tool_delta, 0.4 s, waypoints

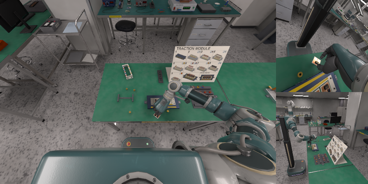R 150 643 200, -7 100 -6, -66 -9 -75, 12, tips 15 28 124, 16 65 126, 7 44 74, -10 41 66, -21 39 59. Base. Head 0 60. Camera 690, 0 87 50, 100 0 0

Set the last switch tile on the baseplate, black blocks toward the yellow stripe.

R498500530500501500501t500499500i500500500m500500499r500500500l500500499 B500500500
